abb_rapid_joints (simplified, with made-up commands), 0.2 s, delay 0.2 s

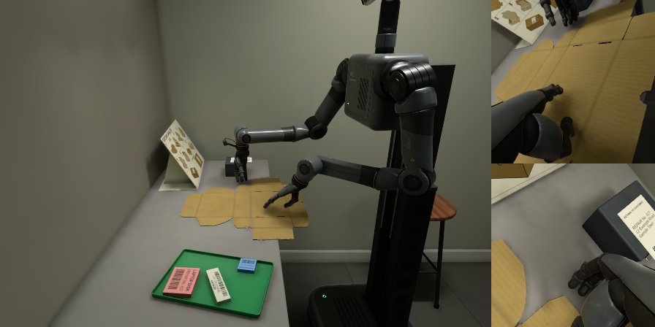R joints 18 17 -8 76 18 -92 91, 556 -288 869, -8 57 -82, 12 -81 -57, 62, tips 17 8 124, 27 86 125, 6 87 125, -16 87 121. L joints -12 12 -47 107 -5 -62 9, 363 14 841, -11 10 -99, -80 58 15, 59, tips 25 -72 103, 33 -143 97, 6 -153 101, -22 -144 97. Torso joints 815. Base. Camera 594 1114 1462, -4 -94 -35, -100 5 -2
T_ROB_R: MoveAbsJ [18.0,17.4,-8.4,76.5,17.6,-91.5,90.5], v10, fine, tool0;
T_ROB_R: g_MoveTo 62.2;
T_ROB_R: Set_thumb [17.0,7.5,123.6];
T_ROB_R: Set_index [27.1,85.9,124.8];
T_ROB_R: Set_middle [5.6,86.5,124.8];
T_ROB_R: Set_ring [-16.1,86.6,121.1];
T_ROB_L: MoveAbsJ [-12.2,12.4,-46.7,107.1,-5.0,-62.0,9.1], v10, fine, tool0;
T_ROB_L: g_MoveTo 59.2;
T_ROB_L: Set_thumb [24.6,-72.1,103.0];
T_ROB_L: Set_index [33.3,-142.6,96.5];
T_ROB_L: Set_middle [5.6,-153.0,101.4];
T_ROB_L: Set_ring [-21.9,-144.1,96.7];
Set_torso [815.2];
Set_base [0.0,0.0,0.0];

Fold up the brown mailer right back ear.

T_ROB_R: MoveAbsJ [18.2,17.4,-8.5,75.9,17.7,-91.2,90.4], v20, fine, tool0;
T_ROB_R: g_MoveTo 62.7;
T_ROB_R: Set_thumb [17.1,7.4,123.6];
T_ROB_R: Set_index [27.1,86.5,124.7];
T_ROB_R: Set_middle [5.6,86.7,124.8];
T_ROB_R: Set_ring [-16.5,86.3,121.1];
T_ROB_L: MoveAbsJ [-14.4,14.1,-48.1,102.0,-9.5,-48.8,12.5], v150, fine, tool0;
T_ROB_L: g_MoveTo 59.1;
T_ROB_L: Set_thumb [24.6,-72.0,103.0];
T_ROB_L: Set_index [32.9,-141.7,97.1];
T_ROB_L: Set_middle [5.6,-152.3,101.6];
T_ROB_L: Set_ring [-22.0,-144.0,96.8];
